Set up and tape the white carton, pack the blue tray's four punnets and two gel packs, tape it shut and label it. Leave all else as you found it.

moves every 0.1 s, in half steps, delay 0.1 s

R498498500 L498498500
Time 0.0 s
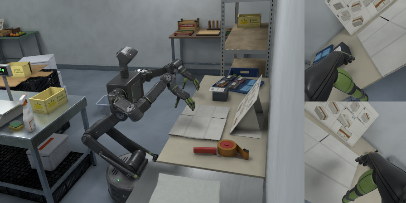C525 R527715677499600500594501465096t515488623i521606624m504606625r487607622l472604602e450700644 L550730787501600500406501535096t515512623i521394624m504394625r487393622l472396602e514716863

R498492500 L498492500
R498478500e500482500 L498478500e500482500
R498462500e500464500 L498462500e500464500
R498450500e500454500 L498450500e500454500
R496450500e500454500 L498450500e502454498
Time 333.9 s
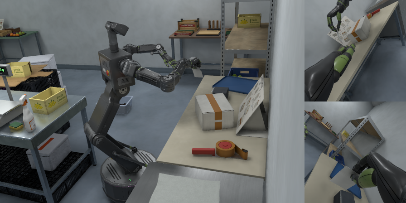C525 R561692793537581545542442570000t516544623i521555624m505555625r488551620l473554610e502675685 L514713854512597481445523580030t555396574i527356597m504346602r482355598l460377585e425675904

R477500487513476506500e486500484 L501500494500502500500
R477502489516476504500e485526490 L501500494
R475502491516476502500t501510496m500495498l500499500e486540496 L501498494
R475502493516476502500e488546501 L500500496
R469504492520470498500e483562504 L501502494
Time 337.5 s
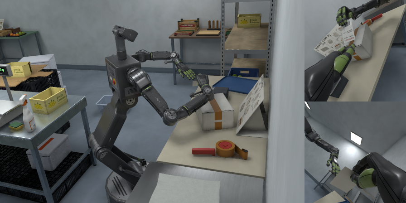C525 R559694727498542591487410542000t515543623i520554625m504554624r488551620l473553610e503713643 L541715788511597480452523585030t555396574i527356597m504346602r482355598l460377585e455676850

B495452492
B496458493
B497466495
B498474496
B498483497
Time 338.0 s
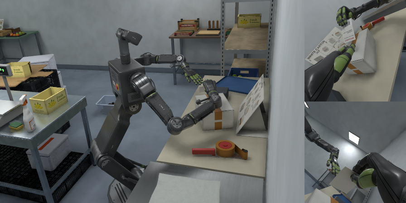C525 R566694702500542591488410542000t515543623i520554625m504554624r488551620l473553610e508713617 L550715763511597480454522586030t555396574i527356597m504346602r482355598l460377585e466676826

hold
hold
hold
hold
hold
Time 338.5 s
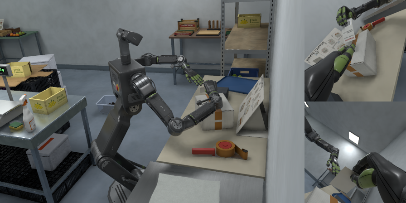C525 R566694700500542591488410542000t515543623i520554625m504554624r488551620l473553610e509713613 L550715761511597480454523586030t555396574i527356597m504346602r482355598l460377585e468676822

Rt500510497m500497499
hold
hold
hold
R497516510498500500500i500491497m500495498 L500500504500502500500
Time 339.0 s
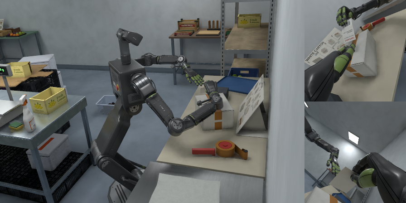C525 R567694699500542591488410542000t515543623i520554625m504555624r488551620l473553610e509713612 L551715760511597480454523586030t555396574i527356597m504346602r482355598l460377585e468676822

R496536516496502500500 L501502504500504500500
R496546514496502500500 L502504502498504500500
R497542508496502500500t501511496i499491496l500499500 L500504502498504500500
R496542503494500499500 L500504504500504500500
R496540498492500499500 L501504504500504498500
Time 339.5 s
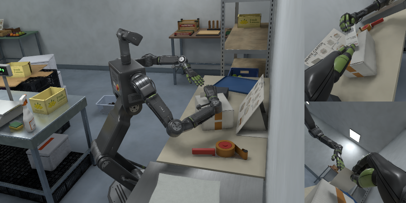C525 R567704702502545589489411545000t515543624i521553625m504554624r488551620l473553610e507716615 L551716761510597479457523587030t555396574i527356597m504346602r482355598l460377585e469677821

R499540494492500499500e497500496 L502506502498504498500
R499538490492500501500e499498496 L502506502498506500500
R497532490494500501500e498498498 L502504502500506500500
R497526492494500499500 L501502504500504500500
R497522494494500499500 L501502504500504500500
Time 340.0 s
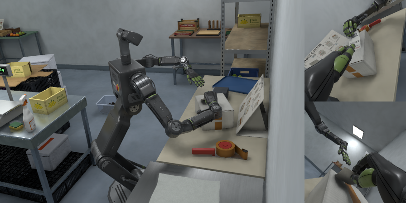C525 R567715699501551586489414550000t515543624i521553625m504554624r488551620l473552610e506716614 L553718762510597478461524589030t555396574i527356597m504346602r482355598l460377585e470679819

R497518494 L501502504498504500500
R499508496498500500500 L500502502
hold
hold
hold
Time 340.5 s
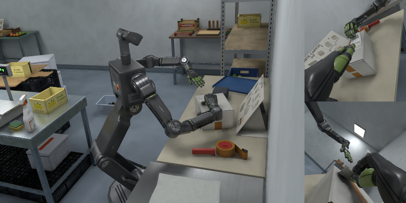C525 R567718698502553585489416553000t515543624i521553625m504554624r488551620l473552610e505716614 L553719762509597477463525590030t555396574i527356597m504346602r482355598l460377585e471680818

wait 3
R496498500
hold
hold
R498496500
L499500496
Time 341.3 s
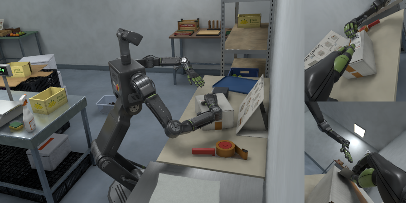C525 R567718698502553585489416553000t515543624i521553625m504554624r488551620l473552610e505716613 L553719762509597477463525590030t555396574i527356597m504346602r482355598l460377585e471680818

R494496503 L503508472498508498500
R489498507 L511518445496514498500
R489498509 L512524437494514497500
R491498507 L511528445496514498500
R491498505 L510530455496512498500
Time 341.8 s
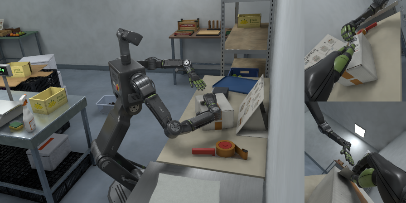C525 R565718699502553585489416553000t515543624i521553625m504554624r488551620l473552610e504717613 L555723752508596474471527592030t555396574i527356597m504346602r482355598l460377585e477683812

L507532463496508498500
L504536470496508500500e518518470
L503538478496506500500e516518472
L502538486e511520477
L499538492e504520482
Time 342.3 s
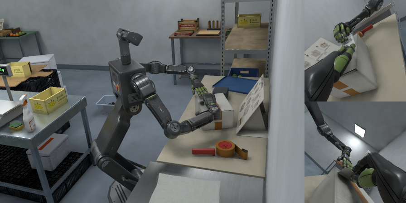C525 R565718700502553585489416553000t515543624i521553625m504554624r488551620l473552610e504717613 L558733742506595470479531593030t555396574i527356597m504346602r482355598l460377585e482689804

L499534496e502518486
L498530500500502498500m500504504r501503503e501514488
R498498502 L496524501m500504504
Lr500503503
Li500503503m500506506
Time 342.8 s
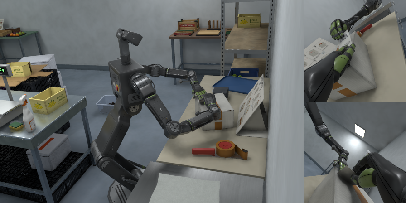C525 R565718700502553585489416553000t515543624i521554625m504553624r488551620l473552610e504717613 L559739741508594467481534592032t555396574i527354594m504344599r482353595l460377585e483693801

L494516501m500506506r500502502
Rt500509497i500492497m500498499 Lm500507506r501503503
Rt500503499i500497499m500499500 L494510503i500503504r501504504
Rt500499500i500501500m500501500r500501500l500501500 L496504503m500506504
Rt500497500i500503500m500503500r500504500l500504500 L496502503i500504505m500504503r501503504
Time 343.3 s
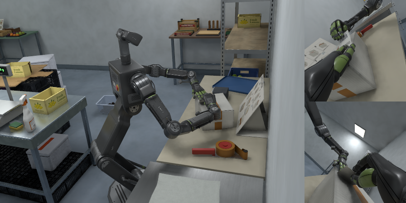C525 R565718699501553585489416553000t515542624i521554625m504553624r488551620l473552610e504717613 L558739741508594466481535592032t555396574i527354594m504344598r482353595l460377585e482694801

Rt500495500i500505500m500506500r500506500l500506500 L496504503508500503500i500504505m500505505r501502503
Rt500485500i500513500m500512501r500512501l500516500 Li500504505r501503504
Rt499483500i500510500 Li500505505m500505506r501504505
Rt499484500m500507501r499509501 L496508503i500504504m500505506
R498498498t499489499 Lm500505506r501504505
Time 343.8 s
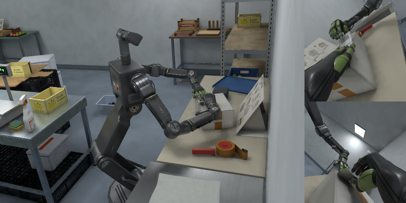C525 R564718700501553585489416553020t516530624i521565625m504564625r488562621l473566610e504717613 L558738741507594467480534592030t555396574i527356596m504346599r482354596l460377585e483693801

R499498488t498494500 Li500504504m500505506
R501496474t498497500r500501500 Li500505505m500505507
R501496462t499500501r500501500 Lr500504504
R499494456t499501500 Li500505506m500506507
R500484450t500504500e495478473 Li500505506m500506507
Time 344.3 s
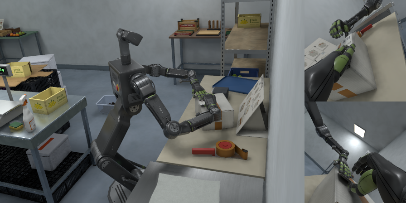C525 R565718695501553585489416552032t515520624i521567625m504566625r487567622l473569610e503716611 L558738741508594467481534592030t555396574i527357596m504345600r483355597l460377585e483693801

R501470446t500506500e496472467 Lm500506507r500504504
R502448438e493476471 L496506501i500504504
R498432431e493480475 L495502495m500506507
R499428429e494482479 L496504485
R498434431e498484484 L497506475i500503503
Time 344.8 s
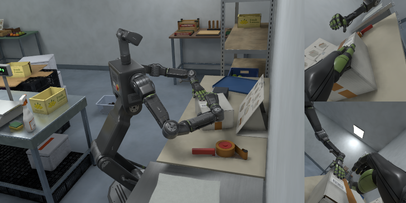C525 R565708679502553585489416553026t515526624i521567625m504566625r487567622l473569610e501710604 L558738740508594467480534592028t555396574i527358598m504347603r482357599l460377585e483692801

R502442432e503484488 L497508461r500501501
R504448436e507488495 L496508451m500504504
R506452438e509484493 L496508447i500502502r500500501
R505456440e511478489 L496506447r500500501
R505458440e516482498 L496508449i500501502m501504504
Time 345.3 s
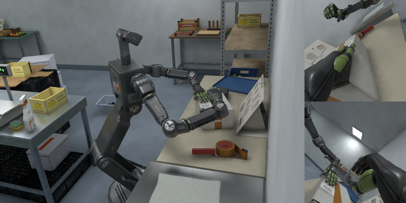C525 R567693661502553585489416553025t515526624i521567625m504566625r487567622l473569610e501706600 L559737730508594467480534592028t555396574i527359599m504347603r482357599l460377585e485693797

R505462444e518486502 L498506453r500501501
R504476468 L496506465i500500501
L497502477r500501500
L495484489i500500501
L494462497m501503504
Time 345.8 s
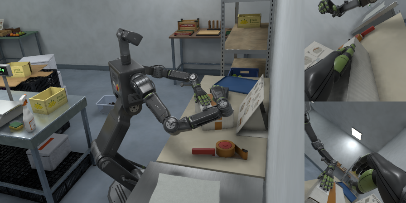C525 R569685649502553585489416553025t515526624i521567625m504566625r487567622l473569610e504703600 L559737720507594467480534592029t555396574i527357598m504347602r482356599l460377585e488693793

R496498501 L496442503i500498498m501502502r500499499
L494432513504496500500i500497496m500497497r500498499
L489430539502490500500e491458543
L482430566502484502500m499497496e474454563
L476430596504478502500i500501500e456450579
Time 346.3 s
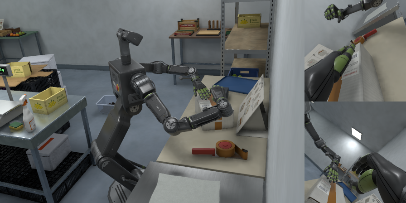C525 R569686649502553585489416553025t515526624i521567625m504566625r487567622l473569610e504703599 L558723723508595470477531592029t555396574i527356597m505348604r482355597l460377585e487685799

L469428619506472503500i500501501m500499499
L464424643508466503500
L464428643508464503500
L477454592504476502500e444466546
L490484529
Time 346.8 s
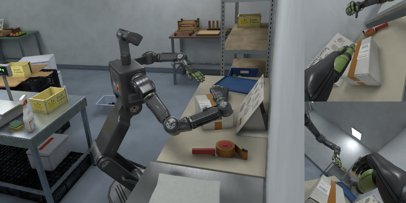C525 R568686650501553585489416553025t515526624i521567625m504566625r487567622l473569610e504703599 L550704756513597478451525584030t555396574i527357597m504346602r482355598l460377585e468671822

L500500500
hold
hold
hold
R494494503 L494496503
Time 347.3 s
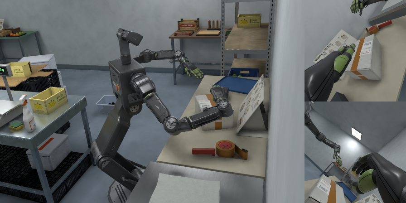C525 R569686649501553585489416553025t515526624i521567625m504566625r487567622l473569610e504703600 L550703759513597479448525582030t555396574i527357597m504346602r482355598l460377585e466669824

R494496503
L498498502
hold
hold
hold
